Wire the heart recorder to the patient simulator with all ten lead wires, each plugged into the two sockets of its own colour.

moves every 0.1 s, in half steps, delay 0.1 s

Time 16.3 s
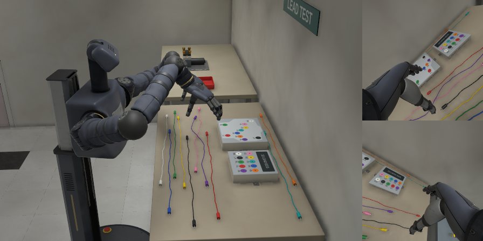C526 R517670608500600500599500484096t515488623i521606624m504606625r487607622l472604602e458648543 L511697709500600500401500516096t515512623i521394624m504394625r487393622l472396602e467688781

hold
Lm500502500
Li498500500m500519499r500511501l500502501
Li496500500m500544485r500542494l502524507
Li495500500m501556462r502564467l506554496
Lm502543456r503553448l507562468
Li498500500m502519467r502525453l504539454
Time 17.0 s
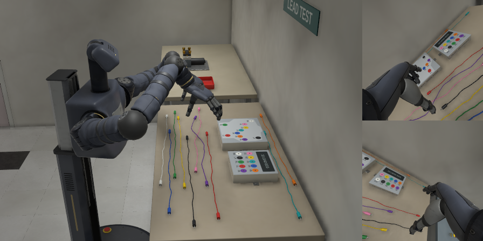C526 R517670608500600500599500484096t515488623i521606624m504606625r487607622l472604602e458648543 L511697709500600500401500515077t515512623i517395624m505446601r488448604l476435606e467688781

Lm501504486r501504475l502513465
Lm501501494l501500485
Lm500500496r500499497l501500497
Rm500498500 Lr500500498l501500498
Ri498500500m500481499r500489501l500498501 Lm500500498l500500498
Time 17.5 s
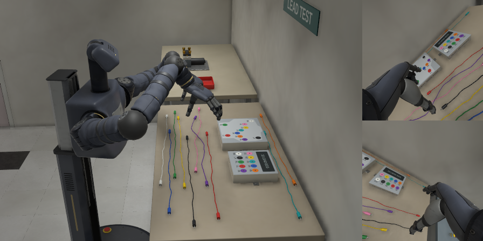C526 R517670608500600500599500484096t515488623i521606624m504606625r487607622l472604602e458648543 L511697709500600500401500516072t515512623i516395624m506456576r490460567l479461563e467688781

Ri496500500m500456485r500458494l502476507
Ri495500500m502444462r502436467l506446496 Ll500500498
Rm502457456r503448447l507438468
Ri498500500m502481467r502476454l504461454
Rr501496475l502487462 Ll500500499
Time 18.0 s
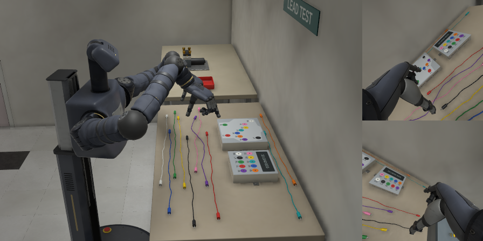C526 R517670608500600500599500484072t515488623i516604624m506545586r490540581l478542588e458648543 L511697709500600500401500516072t515512623i516395624m506456574r490460566l479461561e467688781

Rm500499493r500500493l500501484
Rm500500496l501500495
Rr500500498 B505500504
Rl500500498 B517500514
B532501527
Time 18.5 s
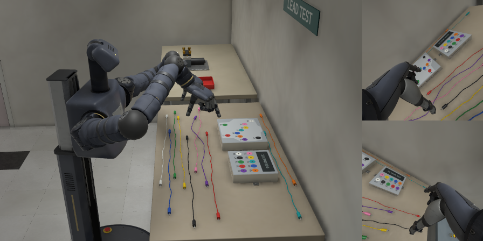C526 R518670609500600500599500485072t515488623i516605624m506544575r490540567l479539561e459648543 L511696709500600500401500515072t515512623i516395624m506456574r490460566l478461560e467688781

Rl500500499 L509504502 B545502538
B553502543
R505502505 B554502543
B549502540
B538501532
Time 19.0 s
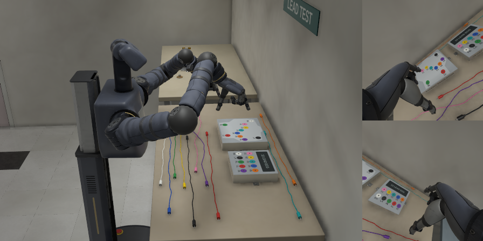C526 R550671625500600500600500500072t515488623i516605624m506544575r490540566l478539560e497648550 L529697723500600500400500500072t515512623i516395624m506456574r490460566l478461560e473688787

B523501518
R493496496 L495498497
L493496496
hold
hold
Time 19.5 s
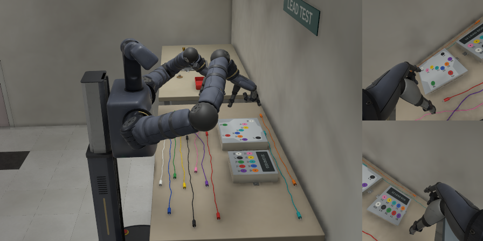C526 R559670630500600500600500504072t515488623i516605624m506544575r490540566l478539560e515648555 L533697728500600500400500496072t515512623i516394624m506456574r490460566l478461560e476688790

hold
hold
hold
hold
hold
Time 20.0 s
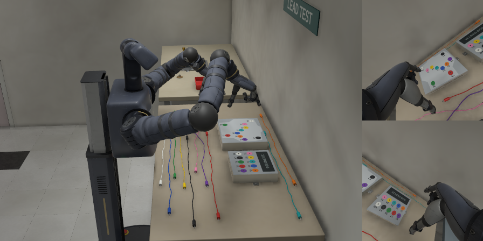C526 R559670630500600500600500504072t515488623i516605624m506544575r490540566l478539560e515648555 L533697728500600500400500496072t515512623i516394624m506456574r490460566l478461560e476688790

hold
R500498500 L500498500
R500488500e500488500 L500488500e500488500
R500472500e500472500 L500472500e500472500
R500456500e500460500 L500458500e502460499
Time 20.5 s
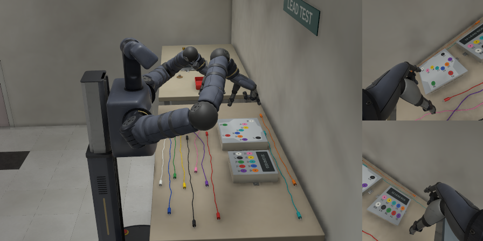C526 R559668630500600500600500504072t515488623i516605624m506544575r490540566l478539560e514647555 L533695728500600500400500496072t515512623i516394624m506456574r490460566l478461560e476687789

R498448501e499454502 L498448501e508456498
R498452501e501456502 L500452500e506458498
R499458498e500458500 L500456500e502458499
R501458498e500460500 L500458500e500458500
R500462500e500462500 L499462498e498460501
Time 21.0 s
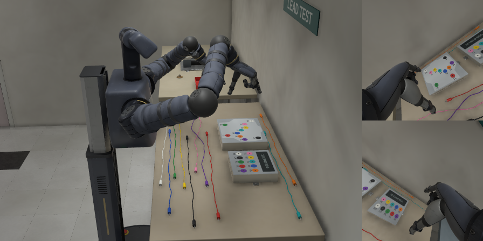C526 R559656630500600500600500504072t515488623i516605624m506544575r490540566l478539560e514636555 L533682728500600500400500496072t515512623i516394624m506456574r490460566l478461560e477676789

R500462500e500462500 L499462498e500460500
R500464500e500462500 L500462500e500462500
R500468500e501464498 L500468500e496464501
R500480500e501472498 L500480500e490470503
hold
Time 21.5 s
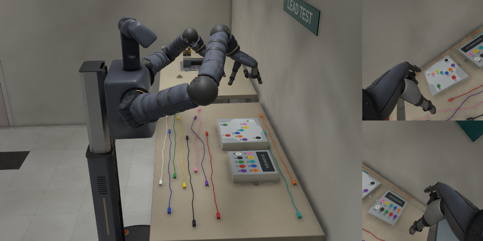C526 R559646630500600500600500504072t515488623i516605624m506544575r490540566l478539560e515624555 L533673728500600500400500496072t515512623i516394624m506456574r490460566l478461560e476664789

hold
hold
hold
hold
R512516482492500500500t500508501i499492501 L519512486506500500500t500492501i500508501
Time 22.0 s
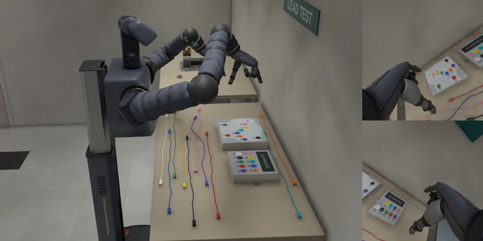C526 R559646630500600500600500504072t515488623i516605624m506544575r490540566l478539560e515624555 L533673728500600500400500496072t515512623i516394624m506456574r490460566l478461560e476664790

R527534461483500499500t500512501i499489501 L544524471515500500500t500488501i500511501
R549536437472502497500t500513501i500488501 L572526453523500500500t500487501i500512501e601496453
R562528418463502496500t500513500i500487500 L590518437529500500500t500487500i500513500e615470437
R568518408459502495500t500513500i500487500e499504496 L600510428535500499500t500487500i500514500e614444425
R567514405457502495500t500513500i500487500e496500493 L604510427536500496500t500487500i500513500e603424415
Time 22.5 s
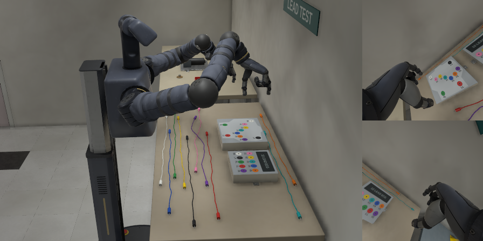C526 R570653615502597477600499503047t515504624i515589625m506544575r490540566l478539560e514627553 L550678718499598518400500496047t515496624i516411625m506456574r490460566l478461560e495663780

R567520405457502495500t500513500i500487500e497504490 L605514429534500497500t500487500i500513500e587416409
R567532405459500495500t500511500i500488500e499514488 L605522431532500497500t500489500i500512500e578440401
R566550409463500496500t500509500i500488500e500524485 L602534434529500498500t500491500i500512500e571476397
R561566414468502497500t500508500i500490500e503530487 L597548438526502497500t500492500i500510500e563504399
R556582424472502495500t500509500i500495500e507536488 L586560445522502498500t500491500i499504500e549518407
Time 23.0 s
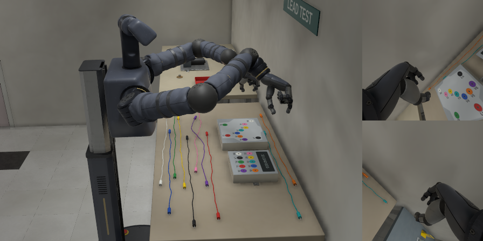C526 R588662588504583444600497503021t515521624i515570625m506544575r490540566l478539560e514630550 L577684700501588547400503496020t515479624i516431625m506456574r490460566l478461560e519647754

R548594435474500495500t500499500i500499500e509542489 L574568452520500498500t500501500e538526415
R539604446478500496500t501512497i502486496m500500498r500501499l501500499e510546493 L561578460516500498500t501488497i502514496m500500498r500499499l501499499e532534422
R533612453482500497500t500502500i500498500m500500499r500501500l501500500e514548498 L553584467514502498500t500498500i500502500m499500500r500499500l501500500
R529616461485500498500t501512497i501490497m500500499r500500499l500500499e515550500 L544586473510502499500t501488497i502510497m500500499r500500499l500500499
R524620466487500499500t502523492i503481492m500500497r500500497l500500498e516552506 L537588477508500498500t502478492i503518492m500500497r500500497l500500497e510560445
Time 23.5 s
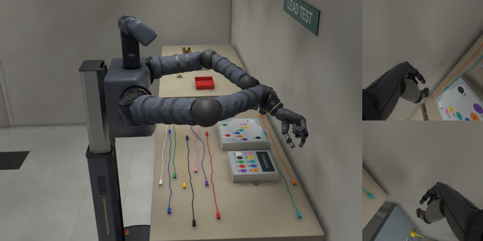C526 R600691570505568427600496503006t516531623i516560624m506544573r490540566l479539559e517644548 L596705688501579562400504497006t516469623i516440624m506456574r490460566l479461559e530656728

R518622474491500498500t499498501i499504501m500500501r500500501l500500501e517554510 L530592481508500498500t499502501i499495501m500500501r500500501l500500501
R514624482493500498500t499491503r500500501l500500501e519556515 L523594485506502498500l500500501
R510624485493500498500m500500502e520556521 L518592489504502499500m500500502r500500502
R507622488m500500501 L512592492502500499500
R504614493 L507584496
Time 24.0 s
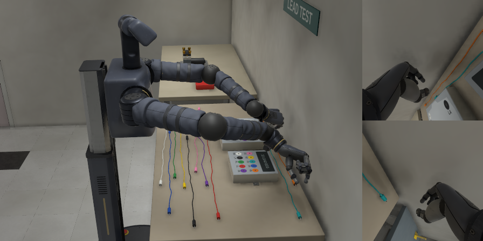C526 R603721565505563422600495503009t515530624i515563625m506544574r490540566l478539560e522655552 L601727685502575566400505498009t515470624i516436625m506456574r490460566l478461560e531669718

R503602497 L503574497
R502580499 L501560498
R500560500e507530519 L500544500
R500532500 L500522500
L500506500
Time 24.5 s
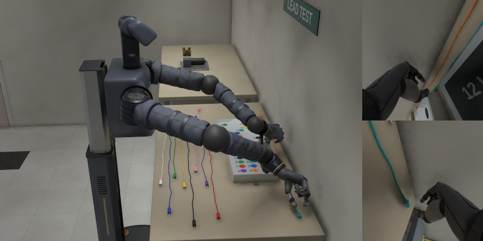C526 R604744564505563422600495503010t515529624i515564625m506544575r490540566l478539560e525669557 L603743684502575566400505498010t515471624i515435625m506456574r490460566l478461560e529680712

R498500501 L498502501
hold
hold
hold
Re494508493
Re491526490
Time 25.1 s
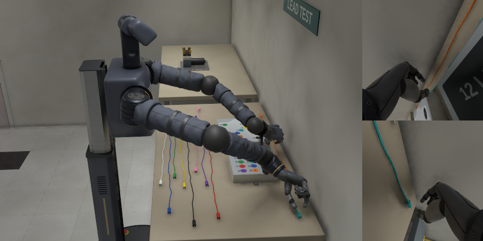C526 R604744564505563422600495503010t515529624i515564625m506544575r490540566l478539560e525670558 L602744684502575566400505498010t515471624i515435625m506456574r490460566l478461560e529680711

Re486538487
Re479542483
Re480544487
Re481542491
Re482542495
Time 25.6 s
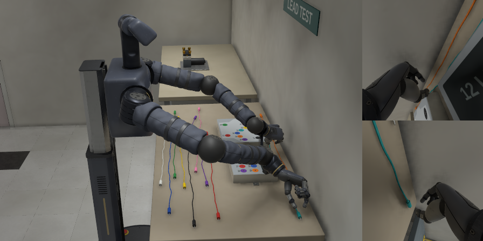C526 R604744564505563423600495503010t515529624i515564625m506544575r490540566l478539560e521679555 L602744684502575566400505498010t515471624i515435625m506456574r490460566l478461560e529680711

Re482542497
Re483540499
Re482544501
Re482538503
hold
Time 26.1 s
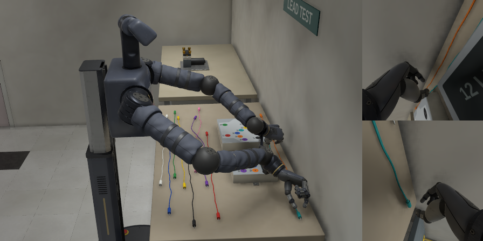C526 R604744564505563423600495502010t515529624i515564625m506544575r490540566l478539560e516690554 L602744684502575566400505498010t515471624i515435625m506456574r490460566l478461560e529680711

hold
hold
hold
R500496500 L500496500
R500484500e500488500 L500484500e502480499
R500468500e498472501 L500468500e502464499
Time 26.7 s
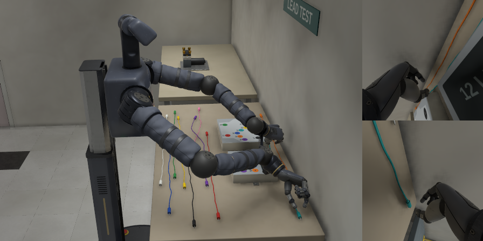C526 R604744564505563422600495503010t515529624i515564625m506544575r490540566l478539560e515692554 L602744684502575566400505498010t515471624i515435625m506456574r490460566l478461560e529679711

R498454501e500458500 L498454501e501454502
R498450501e499454498 L498448501e501454504
R500452500e499456498 L501450502e501456502
R500460500e500460500 L500460500e500460500
R500474500e499466502 L500474500e499466496
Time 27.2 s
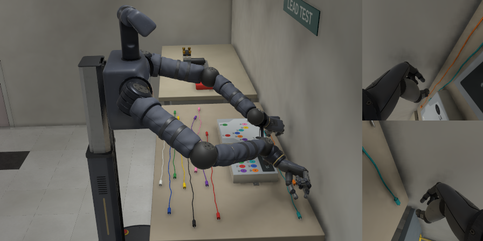C526 R604733564506563423600495503010t515529624i515564625m506544575r490540566l478539560e515682554 L602732684502575566400505498010t515471624i515435625m506456574r490460566l478461560e529669712

hold
L500498500
R500500500
hold
hold
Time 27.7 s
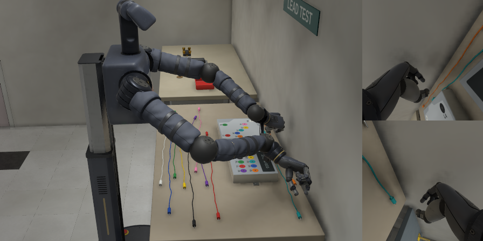C526 R604730564505563422600495503010t515529624i515564625m506544575r490540566l478539560e515678554 L602729684502575566400505498010t515471624i515435625m506456574r490460566l478461560e529665711

R498530501
R498560499
R498570499
R500558500
R500534500
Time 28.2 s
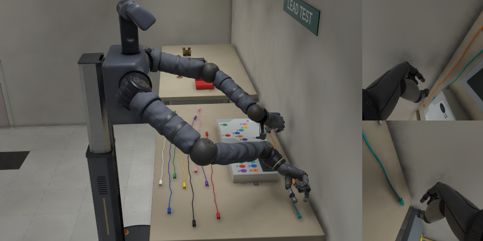C526 R604739564505563422600495503010t515529624i515564625m506544575r490540566l478539560e514682557 L602729684502575566400505498010t515471624i515435625m506456574r490460566l478461560e529665711

R498510501500500500500
hold
hold
hold
hold
R502518499
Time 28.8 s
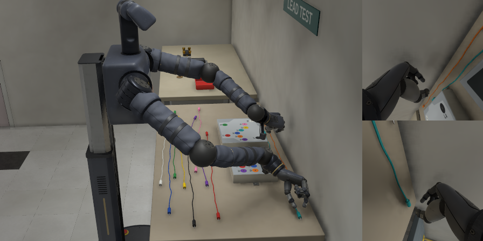C526 R604744564505563422600495503010t515529624i515564625m506544575r490540566l478539560e514684559 L602729684502575566400505498010t515471624i515435625m506456574r490460566l478461560e529665711

R502534499500502500500
R501538502
R501532502
R500528500e504504513
R498522499
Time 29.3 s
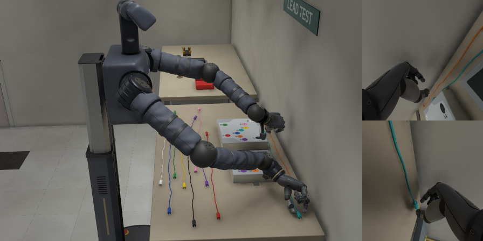C526 R604751564504563422600495502010t515529624i515564625m506544575r490540566l478539560e514687563 L602729684502575566400505498010t515471624i515435625m506456574r490460566l478461560e529665711

R498512501
hold
R500502500
hold
Rt502505500i500497500
R501500498i500496500
Rt502506500
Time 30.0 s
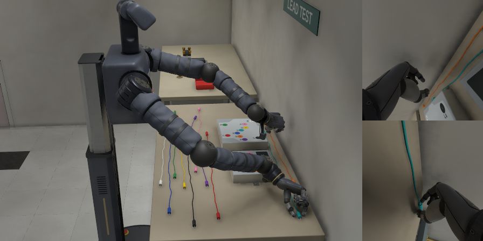C526 R604754564504563422600495502009t513529624i515563625m506544575r490540566l478539560e515688564 L602729684502575566400505498010t515471624i515435625m506456574r490460566l478461560e529665711

Rt502505500i500496500
R501502498t502502500i500499500
Rt502506498i501495498m500500499r500500499l501500499
Rt503510497i502491497m500500497r500500497l501500497
Rt503511497i502490497
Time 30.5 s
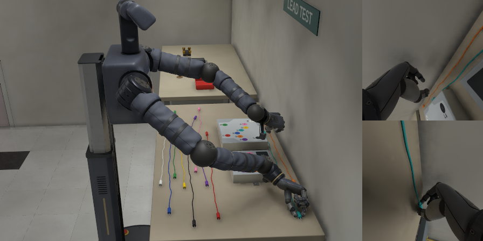C526 R604754563504563422600495502002t513535624i516559625m506544574r490540565l479539559e515688564 L602729684502575566400505498010t515471624i515435625m506456574r490460566l478461560e529665711

Rm500500497r500500497
Rt502510497m500500497r500500497l501500497
R499500498i501490497m500500497
R500488492m500500497r500500497
R501474481t502508497i501492497m500500497r500500497l500500498
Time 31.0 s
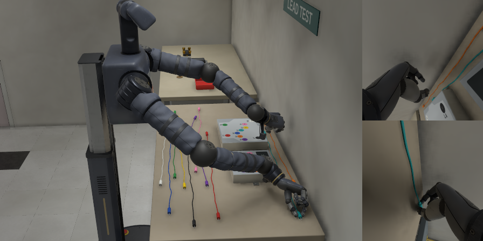C526 R604754563505563422600495502001t514536624i516559625m506544570r490540561l479539555e515688564 L602729684502575566400505498010t515471624i515435625m506456574r490460566l478461560e529665711

R502464464t501505499i501495499m500500497
R501464446t501504499i501497499m500500497r500501499l500501499
R502468433r499502500
R502472425m500499500
R503476420m500500501l500501501
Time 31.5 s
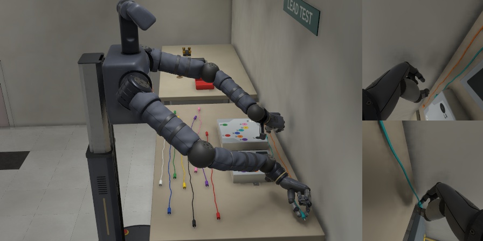C526 R604746552504563422600495502002t514535624i516559625m506544566r490541559l479540553e512683555 L602729684502575566400505498010t515471624i515435625m506456574r490460566l478461560e529665711

R504480418
R502484418e488478470
R503488420e489478474
R503492429
R501496437
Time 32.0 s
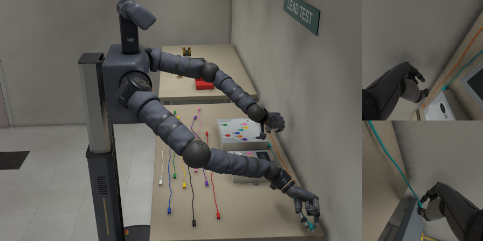C526 R605741531504563422600495502002t514535624i516559625m506544566r490542559l478541554e508678547 L602729684502575566400505498010t515471624i515435625m506456574r490460566l478461560e529664711

R501496452
R500498465
R500500484
hold
hold
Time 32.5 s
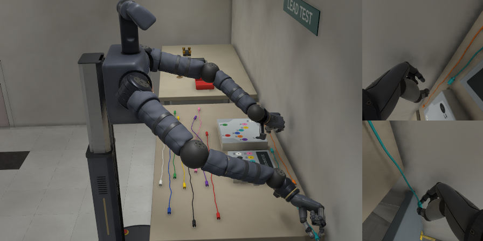C526 R605740519504563422600495502002t514535624i516559625m506544566r490542559l478541554e507677544 L602729684502575566400505498010t515471624i515435625m506456574r490460566l478461560e529665711

hold
L500516500498500499500
L499534498494500500500
L499550496492500500500
L501554496489500499500
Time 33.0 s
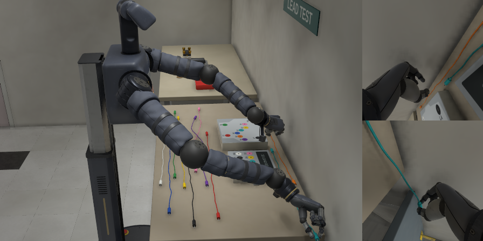C526 R605740519504563422600495502002t514535624i516559625m506544566r490542559l478541554e507677544 L602734684502577564400505497010t515471624i515435625m506456574r490460566l478461560e529667711

L500548494
R500498500 L501536496
L499520498
hold
hold
